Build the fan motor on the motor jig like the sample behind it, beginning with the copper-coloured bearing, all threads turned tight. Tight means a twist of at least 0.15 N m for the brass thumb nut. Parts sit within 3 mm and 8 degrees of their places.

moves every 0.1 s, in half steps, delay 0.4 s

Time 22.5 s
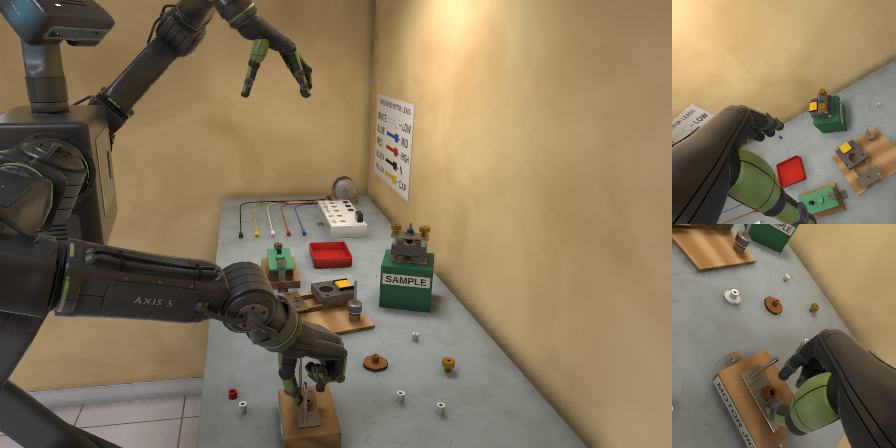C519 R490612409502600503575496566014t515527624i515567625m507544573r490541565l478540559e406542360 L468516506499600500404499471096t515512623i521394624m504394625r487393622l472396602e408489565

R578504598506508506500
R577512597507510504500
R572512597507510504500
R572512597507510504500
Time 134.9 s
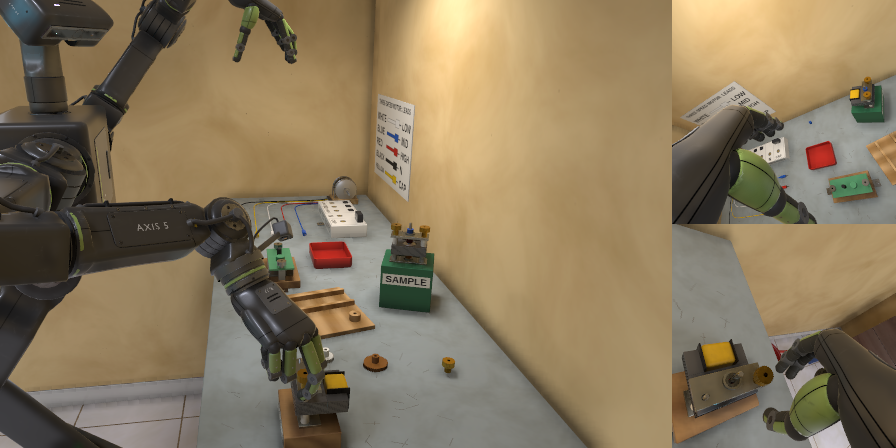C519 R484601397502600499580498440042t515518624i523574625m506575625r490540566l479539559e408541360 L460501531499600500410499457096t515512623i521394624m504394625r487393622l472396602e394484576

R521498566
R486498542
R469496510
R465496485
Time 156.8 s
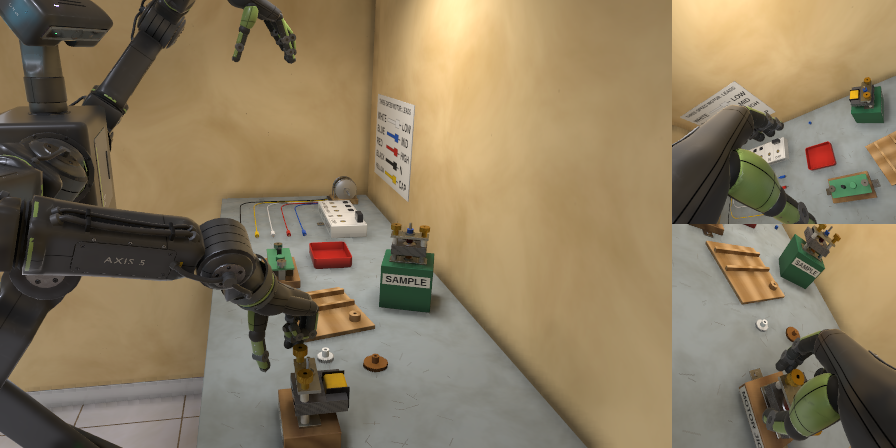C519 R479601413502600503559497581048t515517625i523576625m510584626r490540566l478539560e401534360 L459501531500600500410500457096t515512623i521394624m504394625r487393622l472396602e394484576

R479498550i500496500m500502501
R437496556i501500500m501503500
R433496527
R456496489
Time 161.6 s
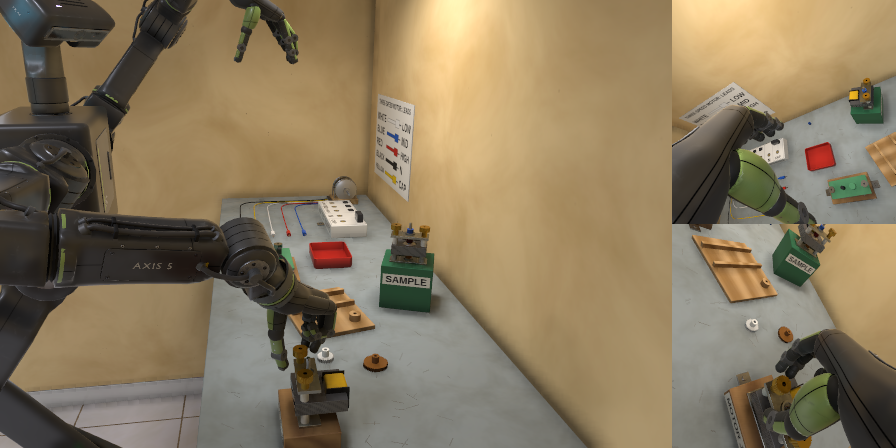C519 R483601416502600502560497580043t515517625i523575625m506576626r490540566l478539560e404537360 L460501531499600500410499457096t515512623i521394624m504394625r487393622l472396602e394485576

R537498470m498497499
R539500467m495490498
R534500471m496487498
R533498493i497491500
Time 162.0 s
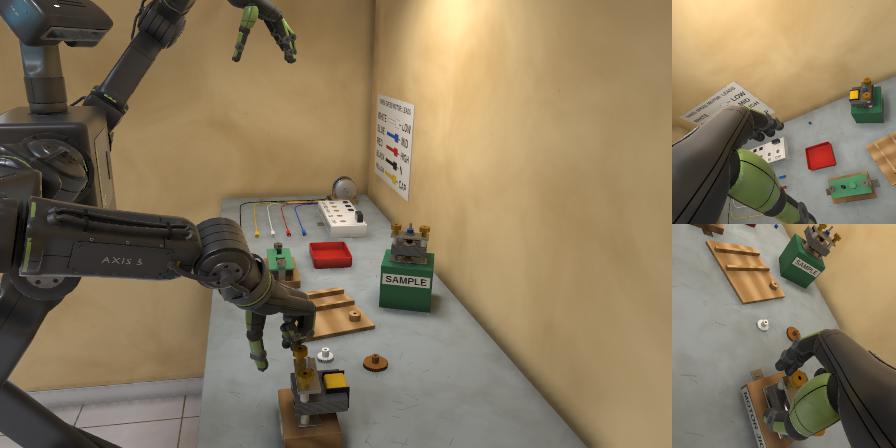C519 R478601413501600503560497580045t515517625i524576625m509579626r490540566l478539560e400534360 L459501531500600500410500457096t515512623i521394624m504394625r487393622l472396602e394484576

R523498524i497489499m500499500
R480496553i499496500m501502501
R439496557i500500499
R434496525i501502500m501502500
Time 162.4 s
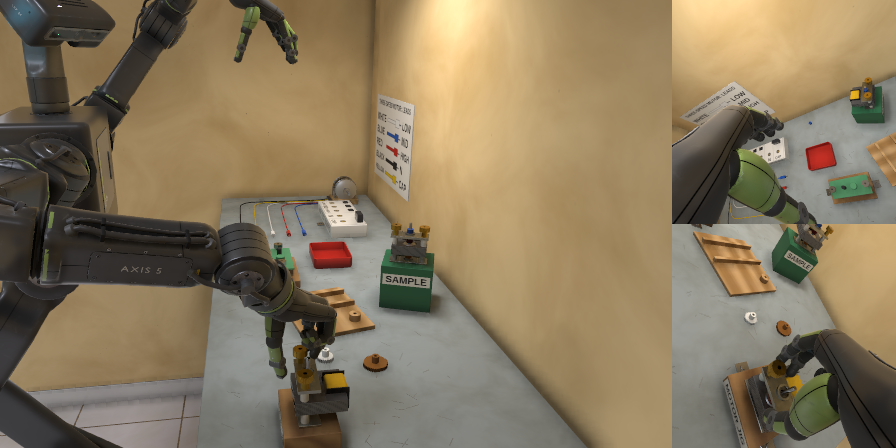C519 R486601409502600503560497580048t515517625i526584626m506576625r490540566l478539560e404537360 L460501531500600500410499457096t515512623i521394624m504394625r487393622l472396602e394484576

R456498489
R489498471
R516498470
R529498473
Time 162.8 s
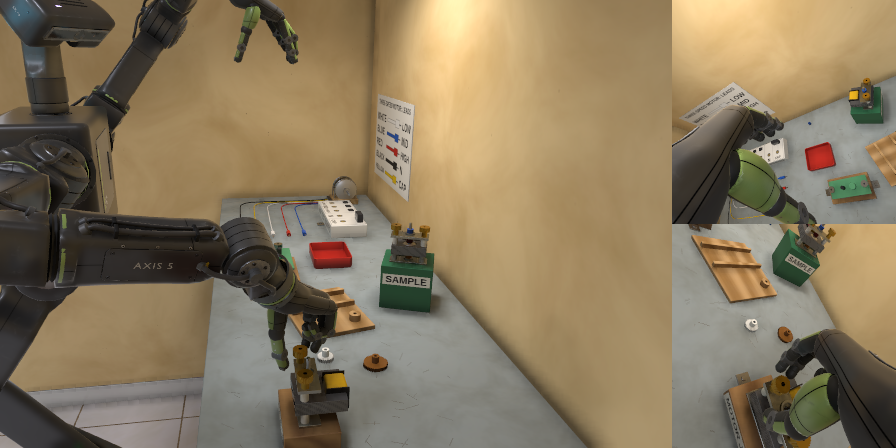C519 R483601416502600502560497580043t515517625i523575625m506575626r490540566l478539560e405537360 L460501531499600500410499457096t515512623i521394624m504394625r487393622l472396602e394485576

R537498470m498496500
R539500467m496489499
R534500471m497487498
R532498495i497491500
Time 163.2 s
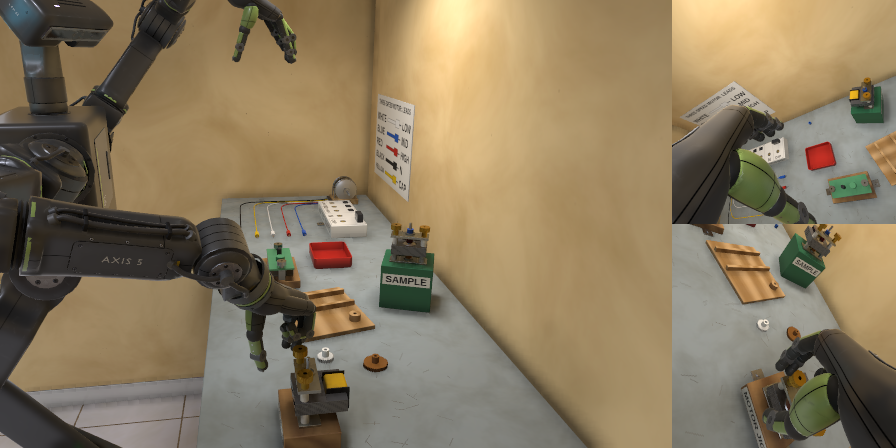C519 R478601413501600503560497580045t515517625i524576625m509580625r490540566l478539560e400534360 L459501531500600500410500457096t515512623i521394624m504394625r487393622l472396602e394484576

R522498526i497489500m499500500
R479496550i499496500m501502501
R437496556i500501500m501503501
R434496525
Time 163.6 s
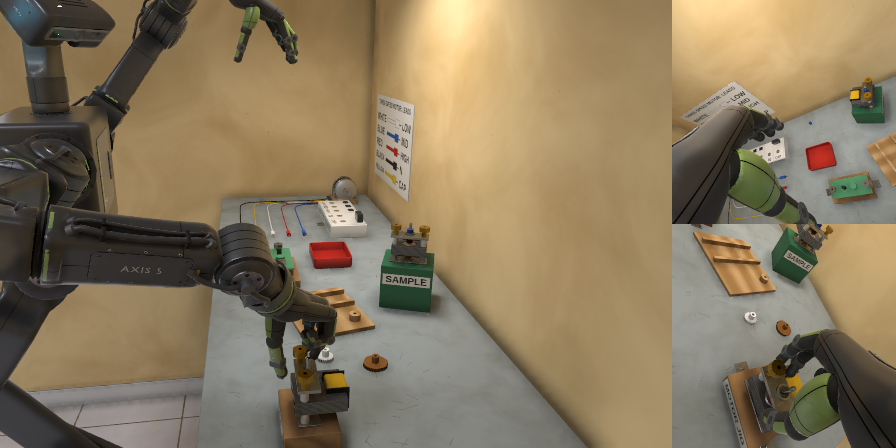C519 R486601409502600503560497580047t515517625i525584625m506575625r490540566l478539560e404537360 L460501531500600500410499457096t515512623i521394624m504394625r487393622l472396602e394484576

R456498489
R491498470
R516498470
R531498474
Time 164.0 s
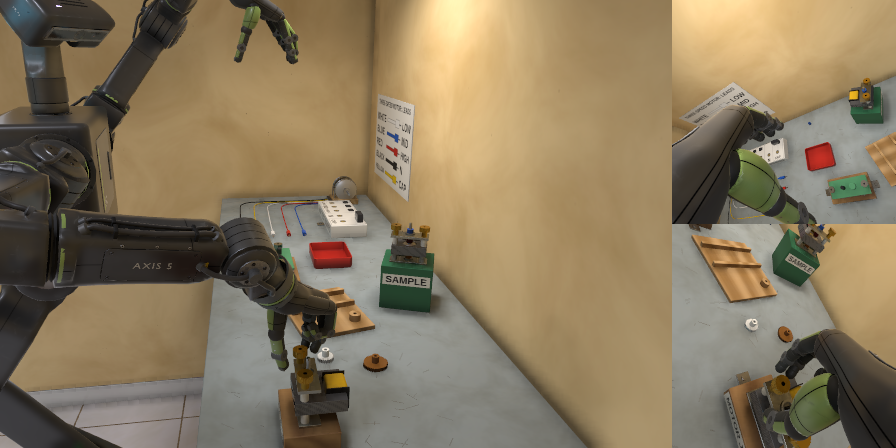C519 R483601416502600502560497580043t515517625i523575625m506575625r490540566l478539560e404537360 L460501531499600500410499457096t515512623i521394624m504394625r487393622l472396602e394485576

R537498470m498497499
R539500467m496490498
R535500469m497487498
R533498493i497491500m498491499
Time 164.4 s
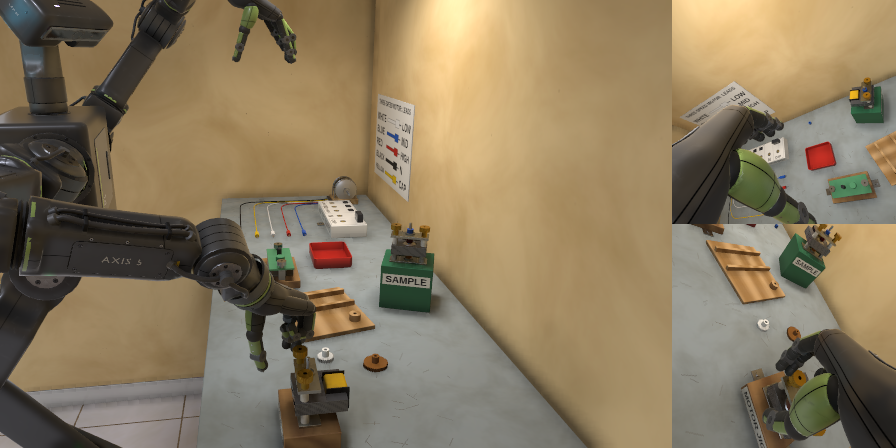C519 R478601413501600503560497580045t515517625i523576625m509579626r490540566l478539560e400534360 L459501531500600500410500457096t515512623i521394624m504394625r487393622l472396602e394484576

R522498526i498489499m500499500
R480496553i500496500m500502501
R437496556i501500500
R434496525m500502500
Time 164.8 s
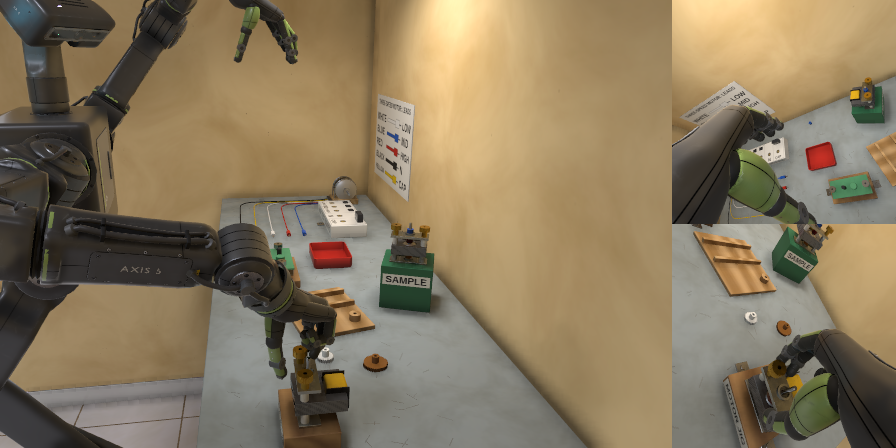C519 R486601409502600503560497580048t515517625i525584626m506576625r490540566l478539560e404537360 L460501531500600500410499457096t515512623i521394624m504394625r487393622l472396602e394484576

R457498487
R491498470i500501500
R516498470
R529498473
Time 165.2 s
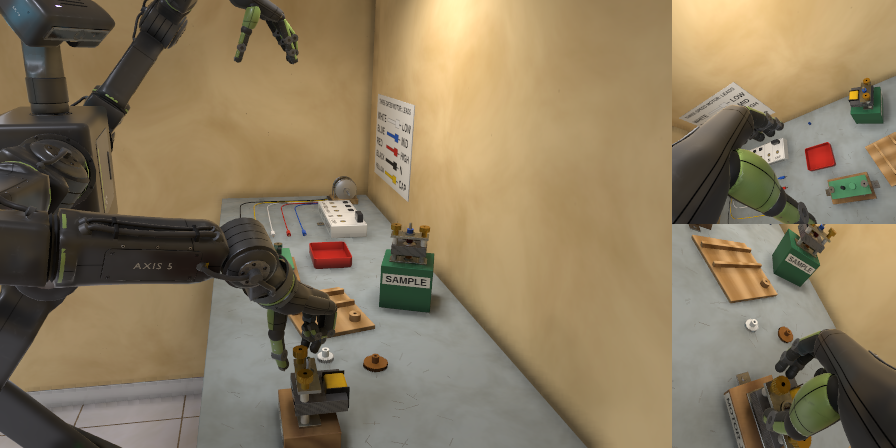C519 R483601416502600502560497580043t515517625i524575625m506575626r490540566l478539560e404537360 L460501531499600500410499457096t515512623i521394624m504394625r487393622l472396602e394485576

R538498468
R539500467m497489499
R534500471m498487498
R533498493i497491500m499493499
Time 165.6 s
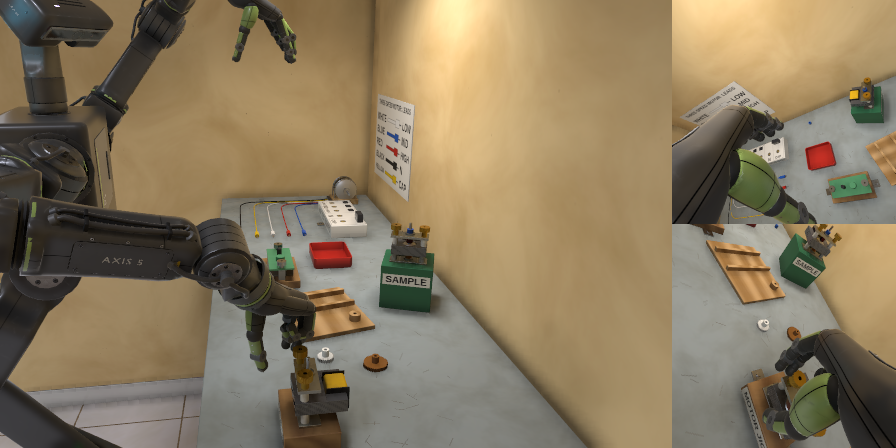C519 R478601413501600503560497580045t515517625i524576625m509579626r490540566l478539560e400534360 L459501531500600500410500457096t515512623i521394624m504394625r487393622l472396602e394484576

R530498521i497489499m499500500
R517496528i499496500m500502501
Ri500500499
Ri500502500m501502500
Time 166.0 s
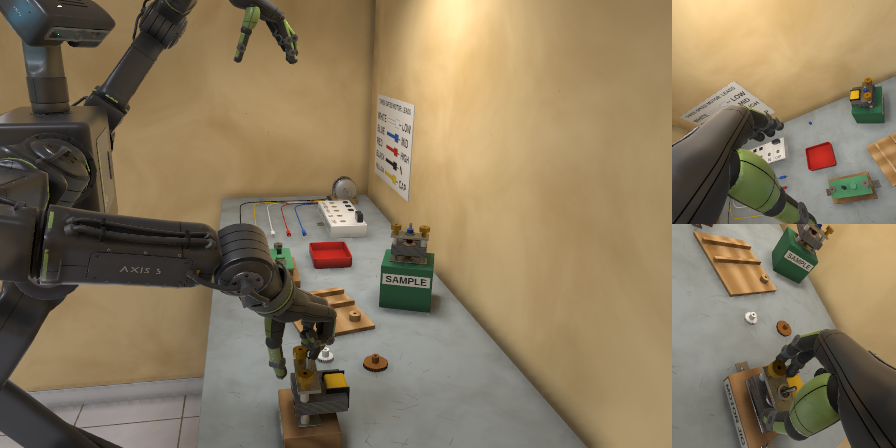C519 R486601409502600503560497580048t515517625i526585626m506575625r490540566l478539560e404537360 L460501531500600500410499457096t515512623i521394624m504394625r487393622l472396602e394484576

hold
R491498504
R461500524
R431500542
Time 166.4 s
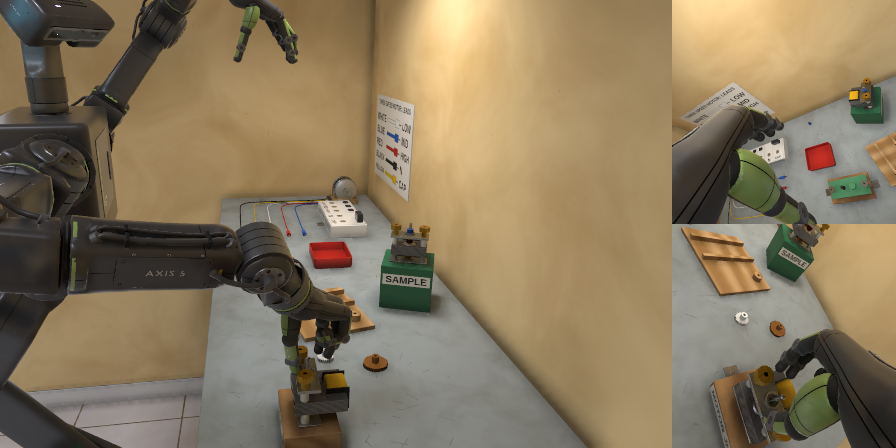C519 R490601411502600502561497580043t515517625i523575625m506575626r490540566l478539560e409540361 L460501531500600500410500457096t515512623i521394624m504394625r487393622l472396602e394485576

R433498522e457476495
R458496488
R489496474
R515500472499500502500
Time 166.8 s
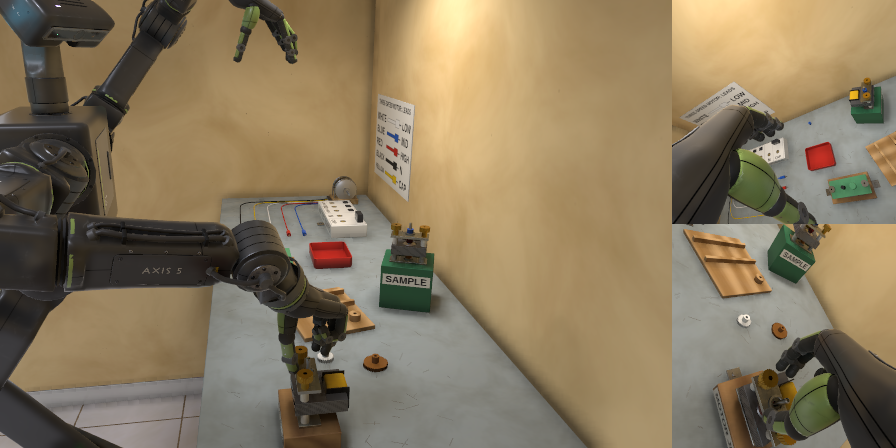C519 R487602414502600502560497580044t515517625i523576625m506577625r490540566l478539560e407539360 L460501531500600500410499457096t515512623i521394624m504394625r487393622l472396602e394484576

R529500473m499498500
R537498470m498495500
R536500467m497488499
R534498471498502499500i499497500m498487498
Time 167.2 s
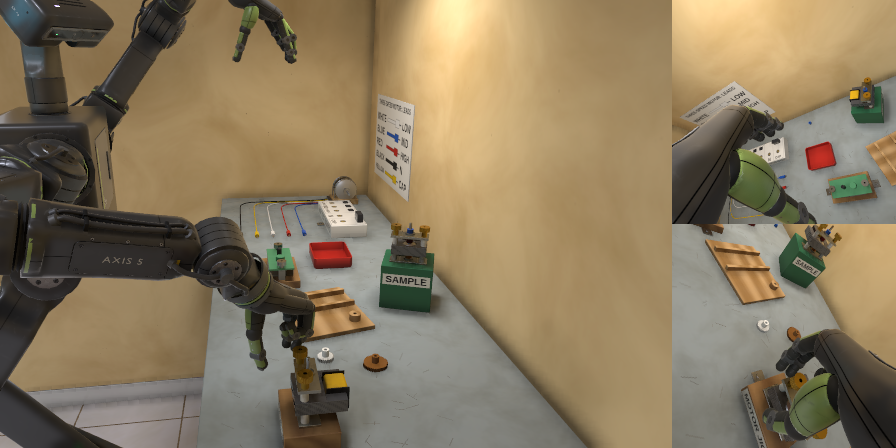C519 R477601414502600502560497580045t515517625i523576625m507578625r490540566l478539560e400535360 L459501531500600500410500457096t515512623i521394624m504394625r487393622l472396602e394485576

R533498493i498491500
R523498524i498489500m499500500
R479498550i500496500m500503501
R439496557i500500499
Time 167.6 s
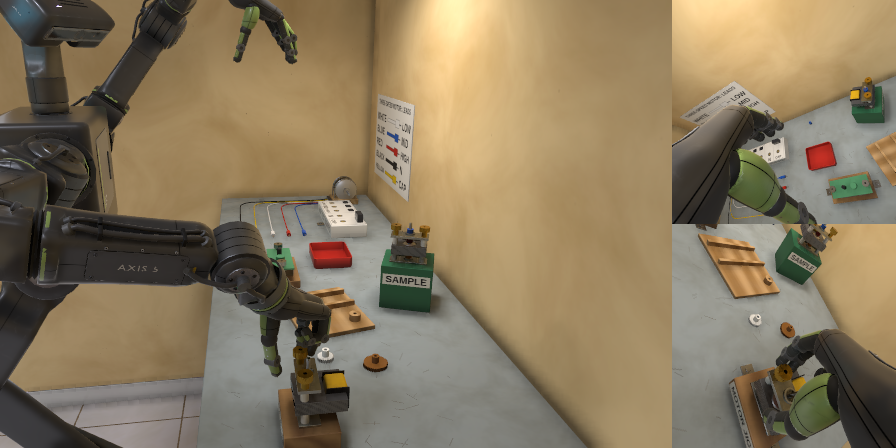C519 R484602410501600502560498580049t515517625i526584626m507579626r490540566l478539560e403538360 L460501531500600500410499457096t515512623i521394624m504394625r487393622l472396602e394484576

R434496525i500502500m501502500
R456496489i500502500
R489498471
R515500472
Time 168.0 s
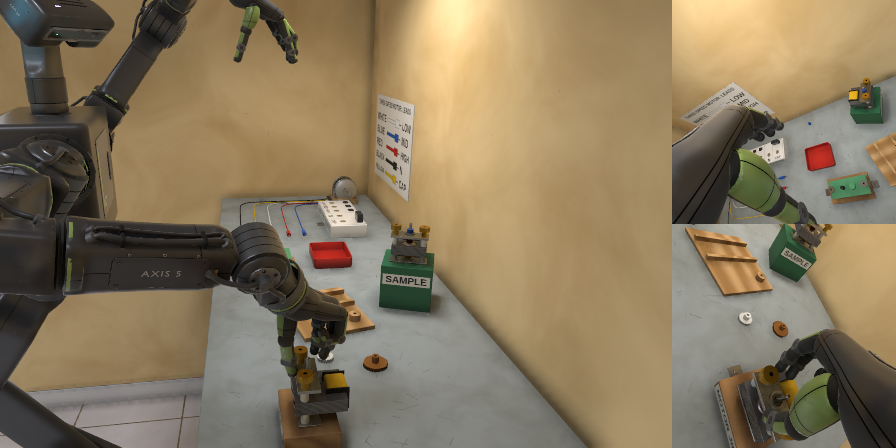C519 R487602413501600502560498580042t515517625i523574626m506574625r490540566l478539560e407540360 L460501530499600500410500457096t515512623i521394624m504394625r487393622l472396602e394485576

R529500473
R538498468m498496500
R543498464m496492499
R540500469m496486498
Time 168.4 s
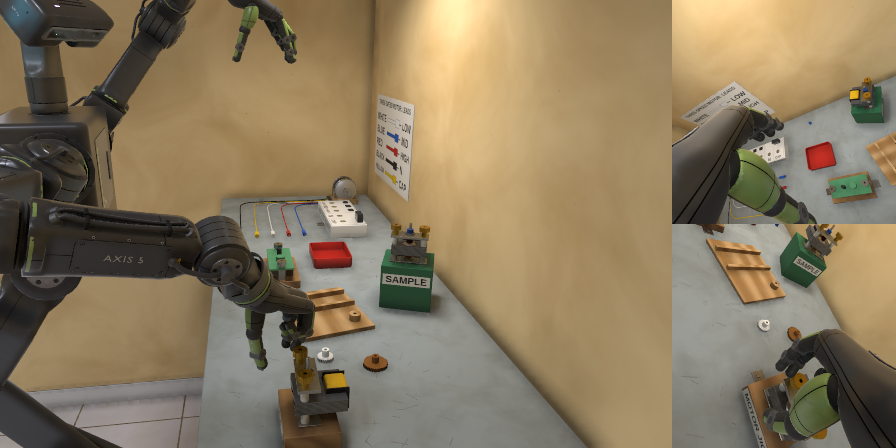C519 R477601414502600502560498580045t515517625i524576625m507578626r490540566l478539560e400535360 L459501531500600500410500457096t515512623i521394624m504394625r487393622l472396602e394484576

R541498488i497495500m497487498
R528500520i496490499m498497499
R482498549m500502501
R437494556i500499500m501504501
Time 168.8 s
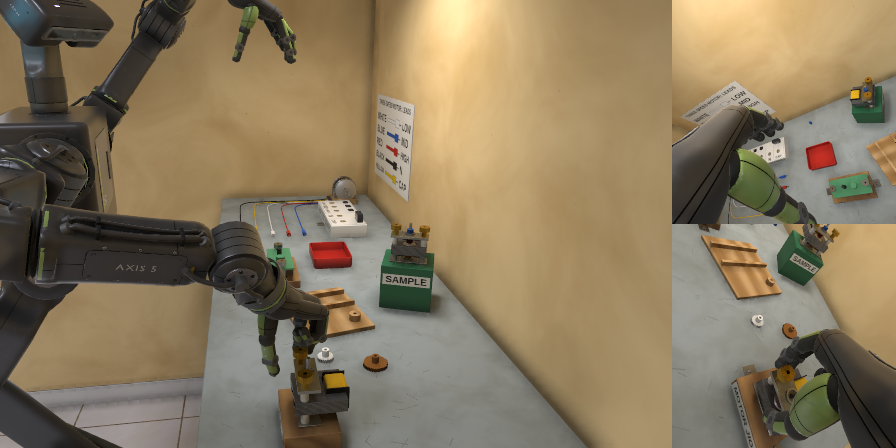C519 R483602411501600502559498581050t515517625i527580626m508584627r490540566l478539560e403538360 L459501532500600500410500457096t515512623i521394624m504394625r487393622l472396602e394484576

R433494527i501501501
R455496491
R490498472i500501500
R516500470
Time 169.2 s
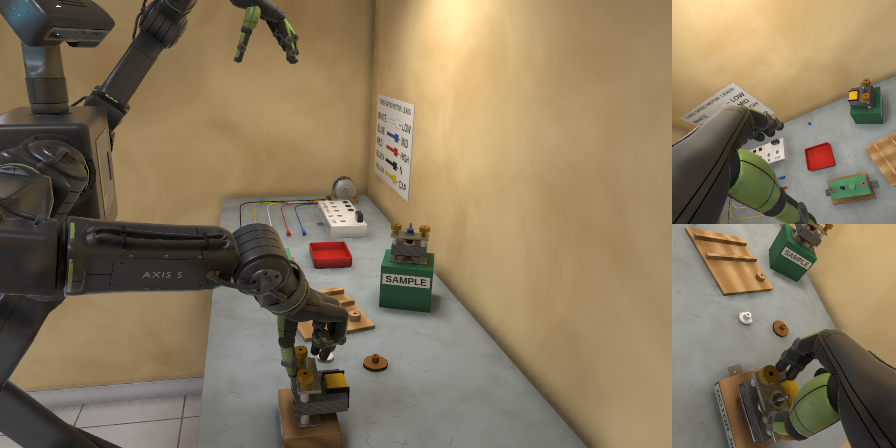C519 R487602413501600502560498580042t515517625i523575625m505574625r490540566l478539560e407540360 L460501530499600500410499457096t515512623i521394624m504394625r487393622l472396602e394484576

R530500471
R538498468m498497499
R542498466m496491498
R537500470i499499500m496486498
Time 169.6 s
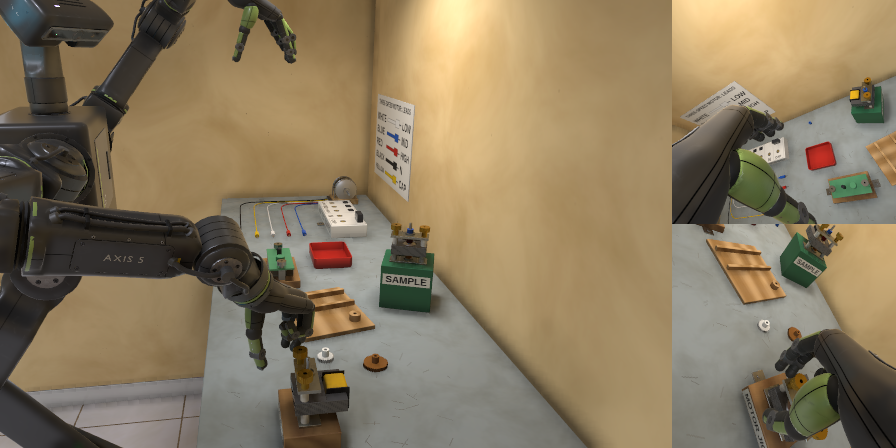C519 R477601414502600502560498580044t515517625i524576626m507577626r490540566l478539560e400535360 L459501531500600500410500457096t515512623i521394624m504394625r487393622l472396602e394484576

R537498491m497489498
R523498524i497489499m499498500
R481498551m501502501
R438496555i500499500m501504501
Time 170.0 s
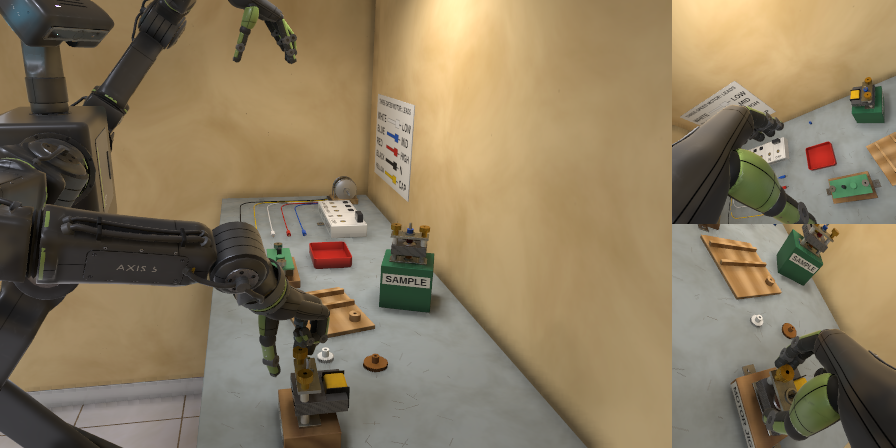C519 R483602411501600502559498581050t515517625i527582626m507582626r490540566l478539560e403537360 L459501532500600500410500457096t515512623i521394624m504394625r487393622l472396602e394484576

R434494525i500502500
R456496489
R490500472i500501500
R515500472
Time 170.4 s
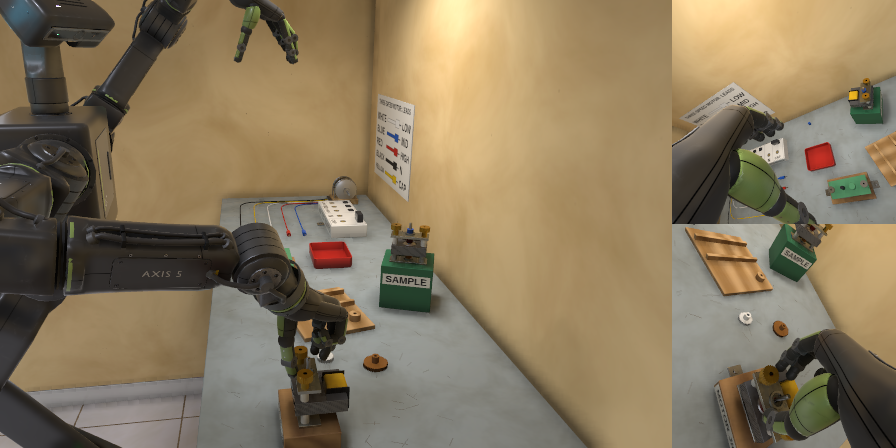C519 R487602413501600502560498580042t515517625i523575625m505574625r490540566l478539560e407540360 L460501530499600500410500457096t515512623i521394624m504394625r487393622l472396602e394485576

R530500471
R536498467m498495499
R539498467m497489498
R537498470m498486498
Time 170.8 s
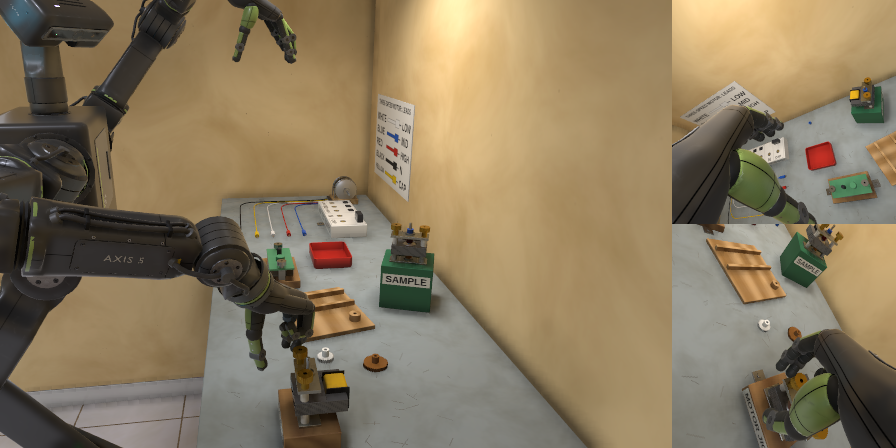C519 R477602414502600502560498580045t515517625i523576625m507578626r490540566l478539560e400535360 L459501531500600500410500457096t515512623i521394624m504394625r487393622l472396602e394484576

R537498491i497493500m499489498
R524498522i497489500m500499500
R481498551m500503501
R439496557i500499500
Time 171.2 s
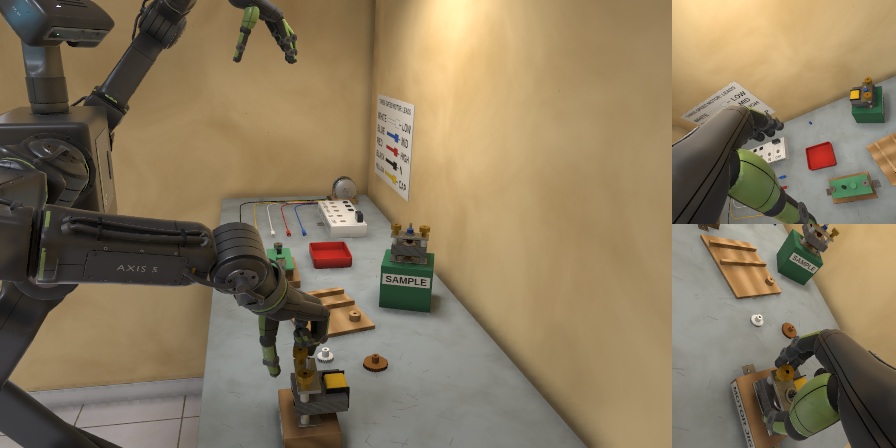C519 R483602411501600502559498581050t515517625i527582626m507582626r490540566l478539560e403537360 L460501532500600500410500457096t515512623i521394624m504394625r487393622l472396602e394484576

R434494525i501502500
R456496489e462484495
R489500471i500501500
R516500470
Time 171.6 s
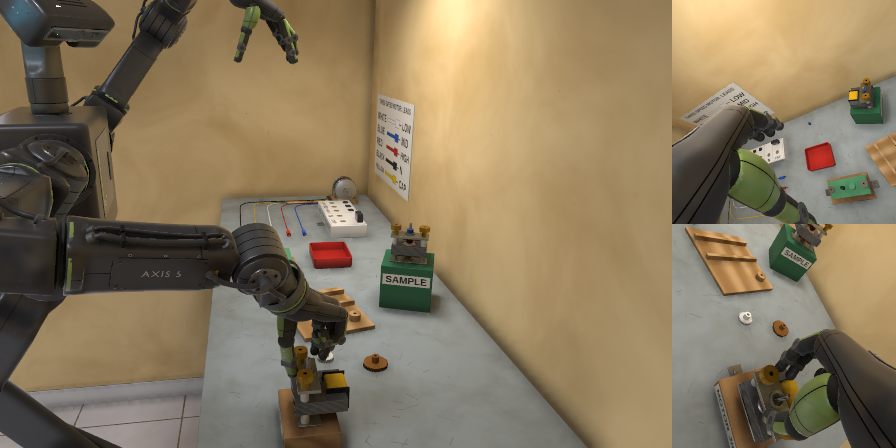C519 R487602413501600502560498580042t515517625i523575626m506574625r490540566l478539560e407540360 L460501530499600500410499457096t515512623i521394624m504394625r487393622l472396602e394485576

R530500471
R540498469m498498499
R544500465m496492499
R538500468m496487498
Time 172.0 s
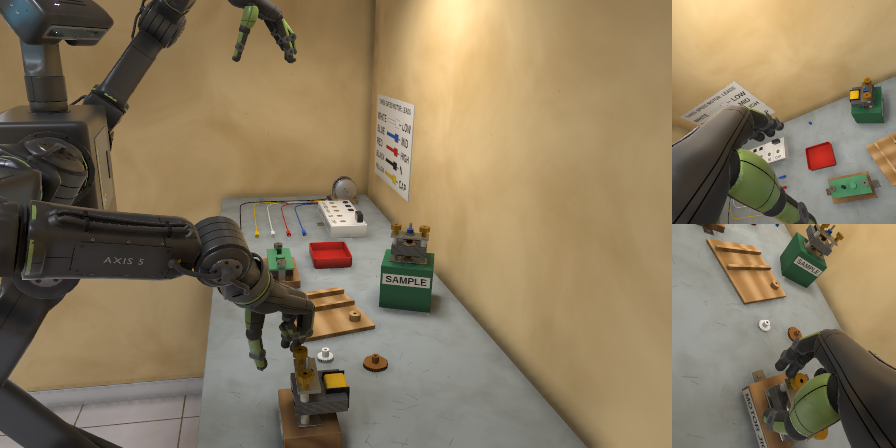C519 R477602414502600502560498580044t515517625i524576626m507577626r490540566l478539560e400536359 L459500531500600500410500457096t515512623i521394624m504394625r487393622l472396602e394484576

R538498489m498489498
R531500519i497490499m500498499
R518498526m501502500
Ri500499500
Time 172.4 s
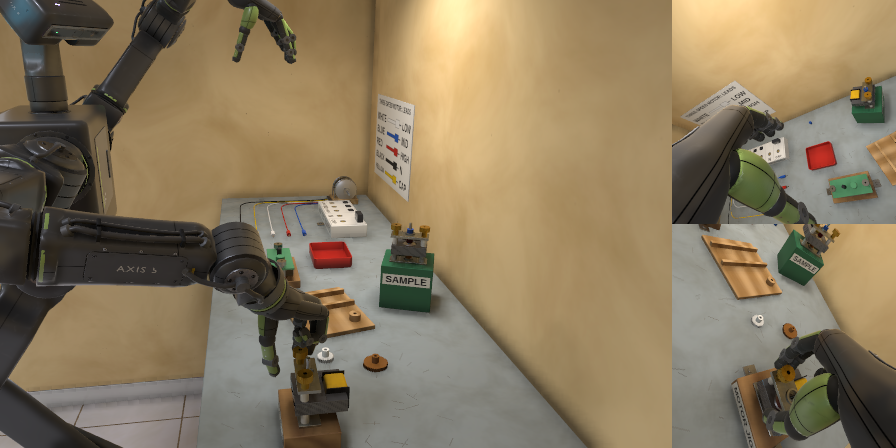C519 R483602411501600502559498581049t515517625i527581626m507582626r490540566l478539560e403538360 L459501532500600500410500457096t515512623i521394624m504394625r487393622l472396602e394484576

Ri500501500
hold
R491496504
R461496524
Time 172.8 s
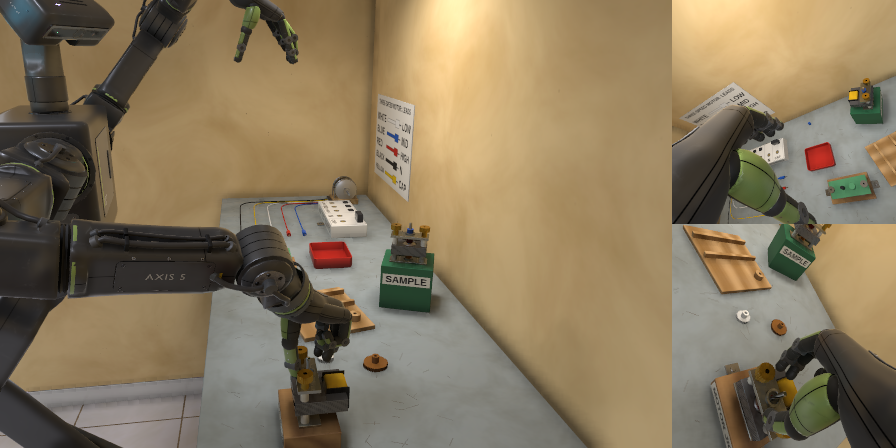C519 R490602411501600502560498580043t515517625i523575625m506574625r490540566l478539560e409541361 L460501530499600500410500457096t515512623i521394624m504394625r487393622l472396602e394484576

R432496545
R433496522
R456496489
R488498473502500501500
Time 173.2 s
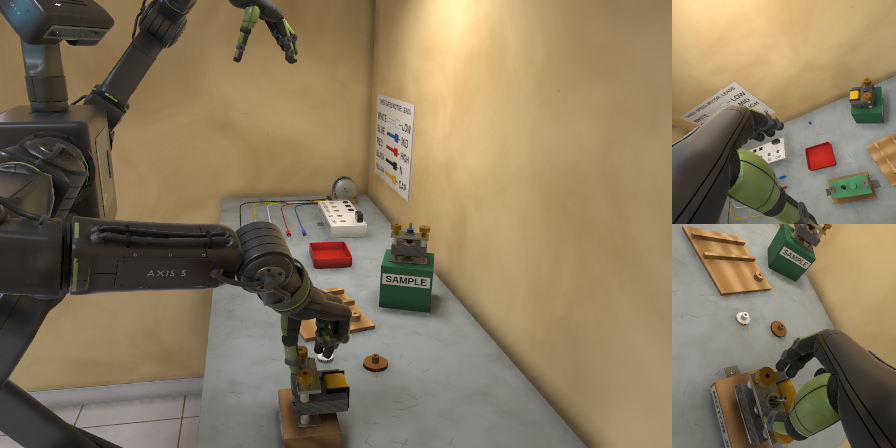C519 R489602412501600502560498580044t515517625i523576625m506576625r490540566l478539560e409541361 L460501531500600500410500457096t515512623i521394624m504394625r487393622l472396602e394484576

R515498472
R531498474
R538498468499502497500m498498500
R545498463m496496500
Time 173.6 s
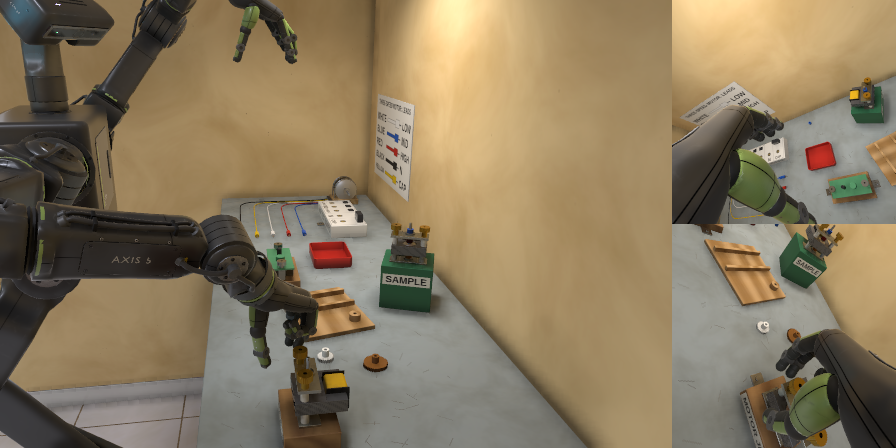C519 R478602415502600501560498580044t515517625i523576625m506576625r490540566l478539560e400536359 L459501531500600500410500457096t515512623i521394624m504394625r487393622l472396602e394484577

R540502469m496487499
R540500490m497488498
R533498518i497490500m498497499
R519496524m500501500
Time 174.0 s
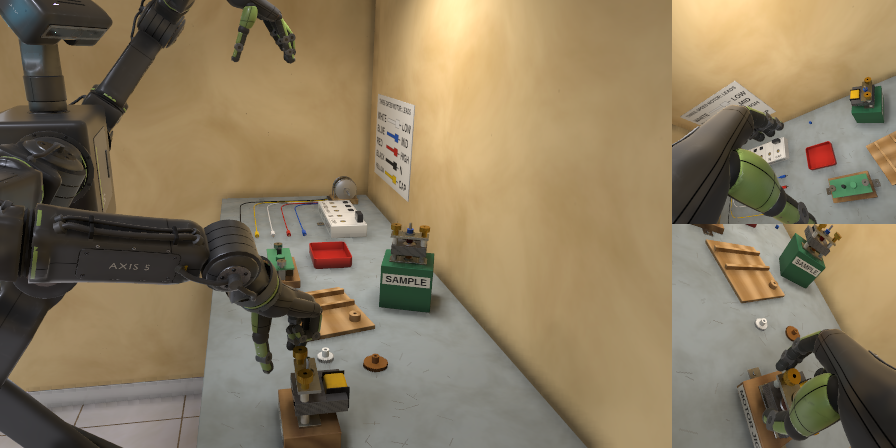C519 R481601412502600503559497581049t515517625i523576625m511587626r490540566l478539560e402537360 L459501532500600500410500457096t515512623i521394624m504394625r487393622l472396602e394484576

Ri500499500m501503501
hold
R496496503i501501500
R497496501
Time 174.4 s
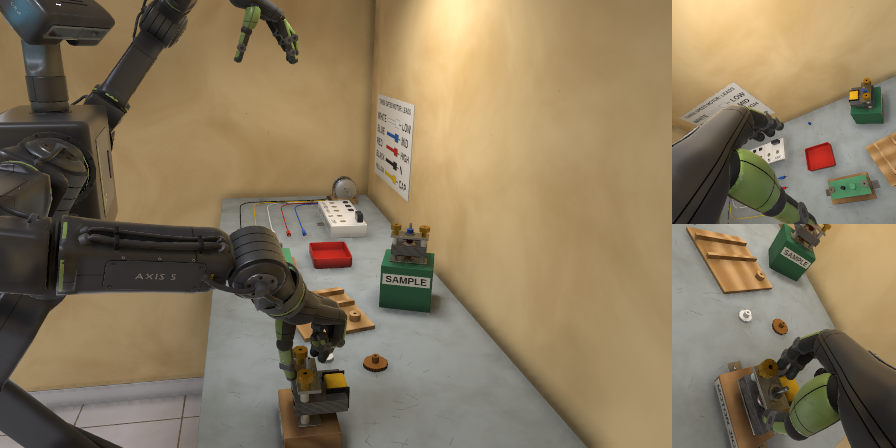C519 R489602410501600503560497580043t515517625i523577625m505573625r490540566l478539560e408540360 L460501530499600500410500457096t515512623i521394624m504394625r487393622l472396602e395484576

R498484499
R499470502
R498474504
hold
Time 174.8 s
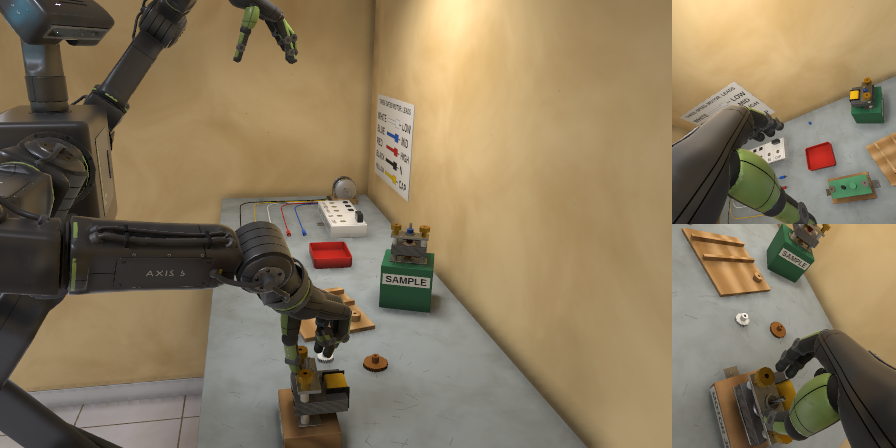C519 R490601412502600502560497580043t515517625i523576625m506576626r490540566l478539560e409541361 L460501531500600500410500457096t515512623i521394624m504394625r487393622l472396602e394484577

hold
R497498501
hold
hold
